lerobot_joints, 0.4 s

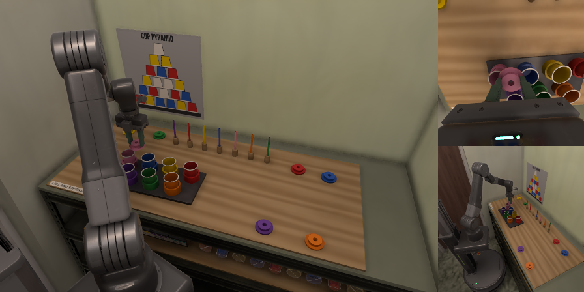R joints -52 42 79 0 59 33, 443 379 137, 0 -1 -100, 32 -95 1, 39. Torso joints 475. Base. Camera -145 -439 826, 65 47 -60, 58 -82 -1
{"j1.pos": -51.7, "j2.pos": 41.9, "j3.pos": 79.0, "j4.pos": -0.4, "j5.pos": 59.1, "j6.pos": 33.5, "grip.pos": 35, "t1.pos": 475.4, "forward.pos": 0.0, "left.pos": 0.0, "turn_left.pos": 0.0}

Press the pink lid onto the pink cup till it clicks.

{"j1.pos": -55.9, "j2.pos": 43.8, "j3.pos": 78.6, "j4.pos": 0.3, "j5.pos": 57.5, "j6.pos": 38.8, "grip.pos": 33, "t1.pos": 475.4, "forward.pos": 0.0, "left.pos": 0.0, "turn_left.pos": 0.0}
